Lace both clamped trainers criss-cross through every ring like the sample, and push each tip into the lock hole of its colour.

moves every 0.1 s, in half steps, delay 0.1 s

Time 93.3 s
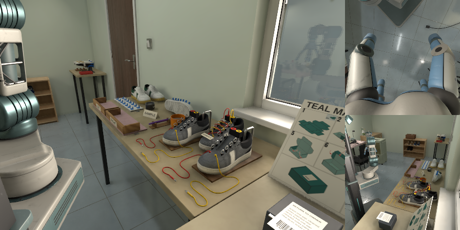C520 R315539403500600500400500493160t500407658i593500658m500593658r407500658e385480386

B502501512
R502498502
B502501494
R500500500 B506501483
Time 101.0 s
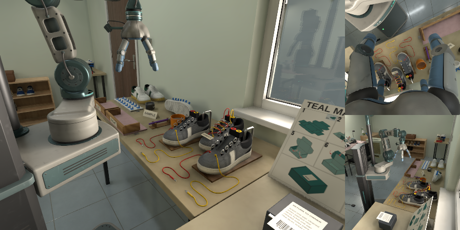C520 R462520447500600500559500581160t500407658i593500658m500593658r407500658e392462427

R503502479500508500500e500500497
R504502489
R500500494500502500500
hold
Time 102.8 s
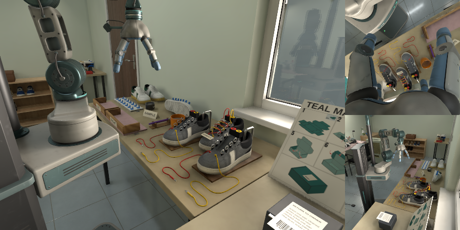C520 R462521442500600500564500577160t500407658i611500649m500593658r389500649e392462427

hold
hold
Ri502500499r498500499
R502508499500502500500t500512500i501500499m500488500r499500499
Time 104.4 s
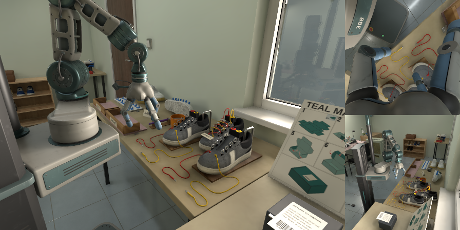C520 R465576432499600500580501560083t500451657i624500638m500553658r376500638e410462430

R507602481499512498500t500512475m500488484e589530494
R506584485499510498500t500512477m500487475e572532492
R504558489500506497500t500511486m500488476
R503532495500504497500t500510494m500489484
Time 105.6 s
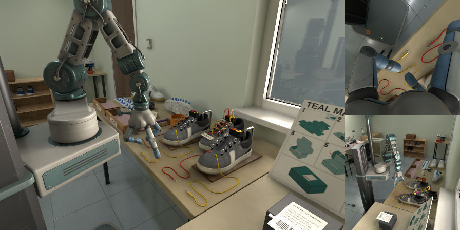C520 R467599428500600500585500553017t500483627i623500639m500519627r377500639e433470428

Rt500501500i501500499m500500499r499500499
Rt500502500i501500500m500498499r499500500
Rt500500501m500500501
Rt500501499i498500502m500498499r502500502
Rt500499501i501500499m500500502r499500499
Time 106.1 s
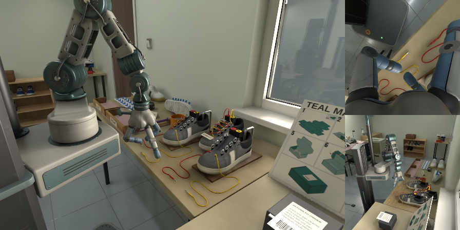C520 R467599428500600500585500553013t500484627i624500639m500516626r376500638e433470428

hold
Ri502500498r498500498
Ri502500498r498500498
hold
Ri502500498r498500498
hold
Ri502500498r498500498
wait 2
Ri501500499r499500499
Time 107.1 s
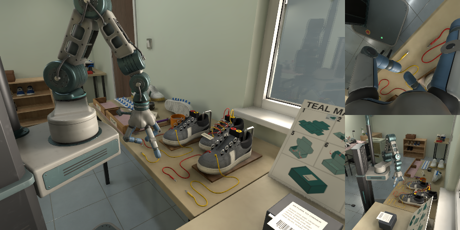C520 R467599428500600500585500553014t500484628i627500635m500517628r373500635e433470428

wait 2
R499518498r499500499
R499536498i501500499
R500556500
R500566500r499500499
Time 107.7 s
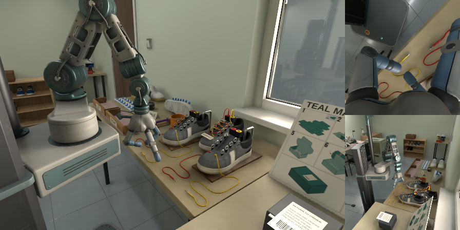C520 R467604428500600500585500553014t500484628i628500634m500517628r372500634e436472428

R498558501500498500500
R500542500i501500499
R500526500r499500499
R500516500r499500499
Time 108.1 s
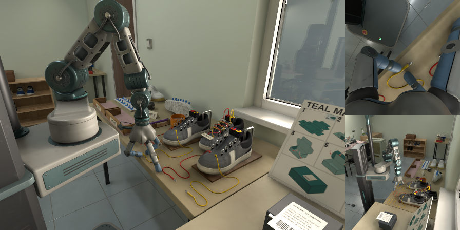C520 R467615428500600500585500553014t500484628i630500632m500517628r370500632e447480428

R500514500i500500499
Rr500500501
Ri499500502
Ri498500502
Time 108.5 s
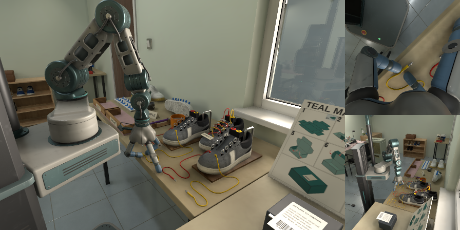C520 R466615428500600501584500553013t500484627i630500632m500516627r367500629e448481428

hold
Ri499500502
hold
hold
Rt500504501i492500508m500496501r508500509
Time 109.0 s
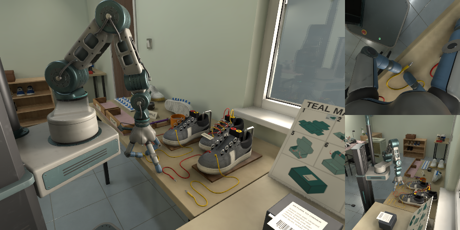C520 R467616428500600500585500553013t500484627i632500630m500516627r368500629e448481428

hold
Rt500504501m500496501
Rt500505500m500495500
Rt500505500m500495500
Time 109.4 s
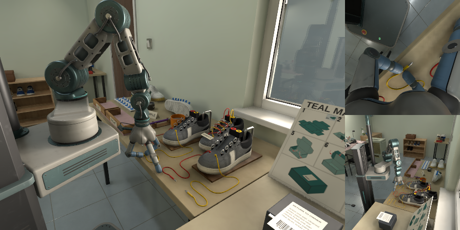C520 R467615428500600500585500553005t500488627i631500631m500512627r368500630e448481428

Rt500505500m500495500
Rt500500499i493500507m500499499
Rt500500498i492500508m500498497
R499508498t500502498m500496497
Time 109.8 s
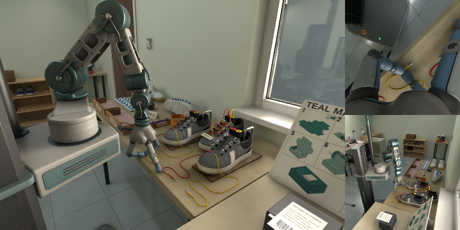C520 R467615428500600500585500553000t500492628i631500631m500509628r368500630e448481428

R499502498
R500488500t500503499
R500468500t500503498m500496497
R504446505i493500507m500495496r507500507
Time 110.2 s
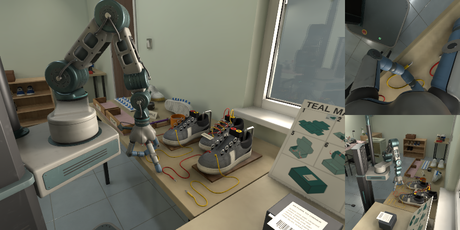C520 R467614428500600500585500553000t500492628i628500634m500508628r371500633e447480428

R513428510502502496500t500504497i493500506m500495495r507500507
R533424524504504492500i493500506m500494495r507500506
R557428543507504486500t500504496i493500505m500494494r508500506
R577434558509506482500i493500505m500493494r506500505
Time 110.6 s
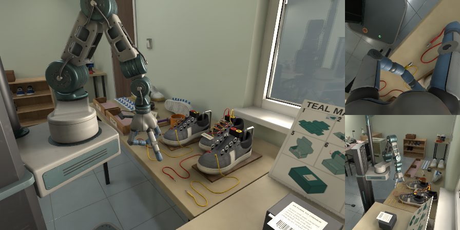C520 R470601430503600501585497552000t500492628i619500642m500508628r380500642e436471429

R585438564510508481500t500505495i493500505m500493493r507500505
R587454563510510478500i493500505m500492492r507500505e490498513
R586478561510512478500i493500505e509510514
R575500555510514478500t500506495i493500504m500491492r506500504
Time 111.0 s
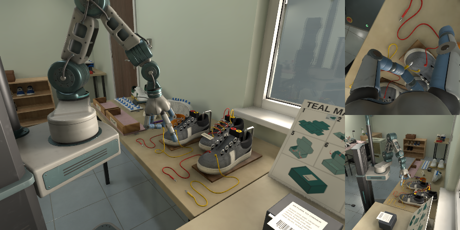C520 R488588443517598507587481546000t500492628i611500648m500508628r388500648e431468433

R564520545509514482500i493500504r506500504
R548530533507512486500i492500504r506500503
R531534521505510493500i493500504m500491491
R513528512503508497500
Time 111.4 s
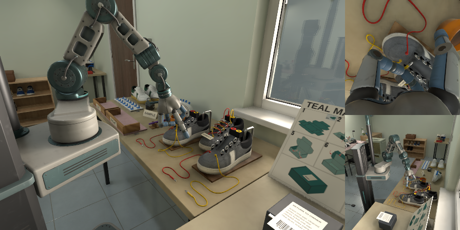C520 R502590453530595510588468536000t500493628i603500653m500508628r395500652e438473437

R506518508i497500502r505500502
R504510505502502499500r506500503
hold
hold
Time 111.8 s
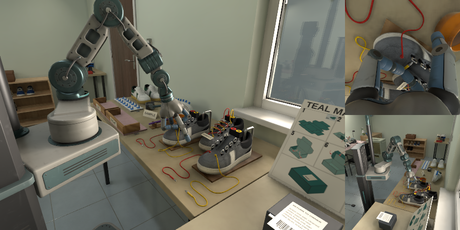C520 R504594455532594510589467533000t500493628i598500656m500508628r399500654e442475439

hold
hold
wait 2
R498500504500494500500
R498498510496490498500
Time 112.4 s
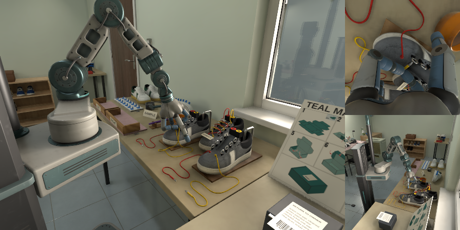C520 R504595455532594511589467532000t500493628i598500656m500508628r403500656e442475439

R496498514495486497500
R494498518493482495500
R494498518493480495500
R495500519495480497500
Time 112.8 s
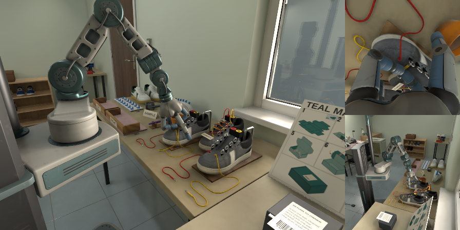C520 R503594458533594511584466542000t500493628i598500656m500508628r403500656e441475440

R496502517496482498500
R496502511496486498500
R498500504499492498500
hold
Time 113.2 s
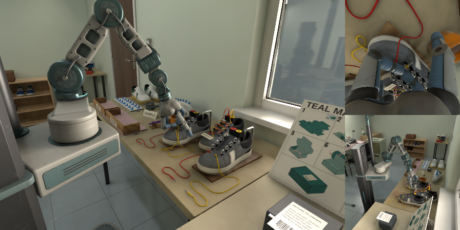C520 R503595461533594511577466554000t500493628i598500656m500508628r403500656e440475441

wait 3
Rt500504496m500493494
Rt500501499m500498498
Rt500499500m500501500
Rt500497500m500504500
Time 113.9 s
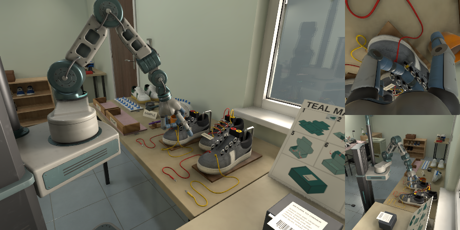C520 R503595462533594512576466555000t500492628i598500656m500508628r403500656e440475441

Rt500495500m500506500
Rt500492500i513500493m500509500r487500493
Ri518500489m500509500r485500492
Ri518500488m500508501r485500491
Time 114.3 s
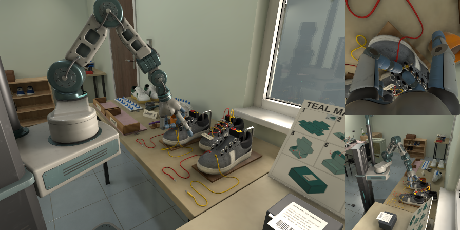C520 R502595461533594512576466555009t500486628i604500653m500514627r397500653e440475441

R500498503i513500490m500505501r486500490
R497492500i510500492r488500491
R493484498i507500494r490500492
R489478496m500501501
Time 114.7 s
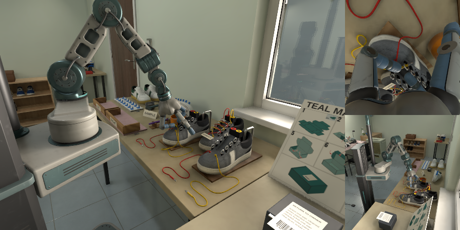C520 R502593461533593512576466555017t500483628i621500641m500520627r380500642e439475441

R489476499503500500500m500498501r497500497
R488486510512500498500i501500499m500496500
R487500522517500499500
R492514522514500498500
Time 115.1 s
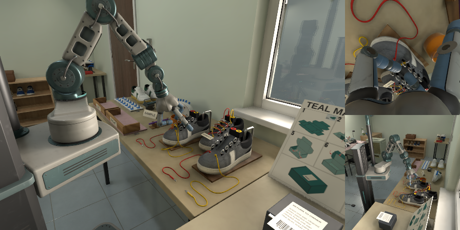C520 R499590463534592517576462553015t500483628i624500638m500518628r376500639e435472439

R500522518510500499500
R505524512
R508522506
R507516505
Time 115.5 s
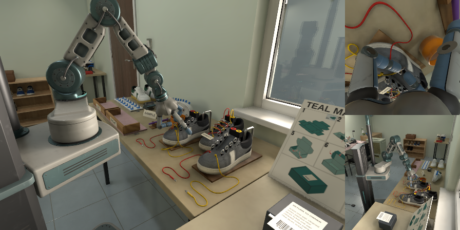C520 R499594466534591523576459550014t500483628i624500638m500516627r376500638e439474439

R504510502
R503504500
hold
hold
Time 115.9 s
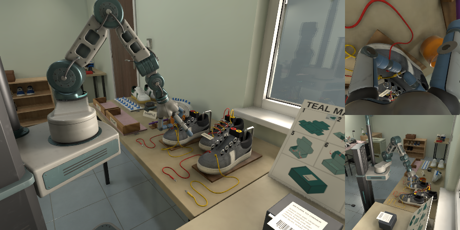C520 R500596467534591523576459550014t500483628i624500638m500516627r376500638e441476440

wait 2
Rt500505500m500495500
hold
Rt500505500m500495500
Rt500505500m500495500
Rt500505500m500495500
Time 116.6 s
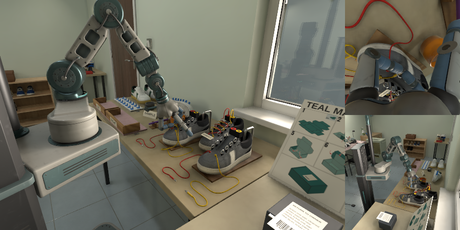C520 R500596467534591523576459551005t500488628i624500638m500512628r376500638e441476440

Rt500503500m500497500
Rt500502496i499500501m500496495r501500501
Rt500505493i496500504m500491490r504500504
Rt500507491i493500506m500488486r507500506
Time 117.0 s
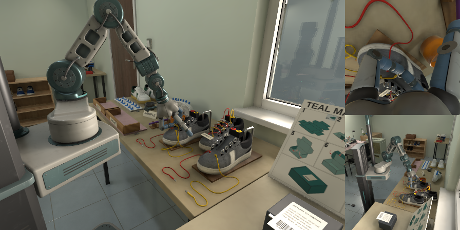C520 R500596467534591523576459551000t500491627i623500639m500509628r377500639e441476440

Rt500506494i493500506m500490489r507500506
R498500504t500506496i493500506m500491492r507500506
R494498508i493500505r507500505
R489496515i493500505r506500505
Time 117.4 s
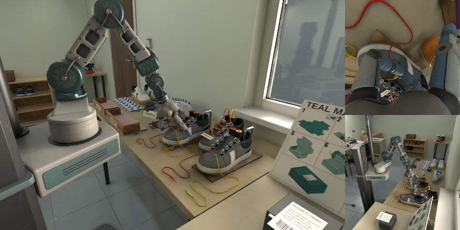C520 R500596467534591523576459550000t500493626i615500646m500508626r385500646e441476440

R484496521t500506495i494500504m500490491r505500504
R482484525i493500504m500490490r506500504
R484466524r502500501
R480452520498498501500i494500503
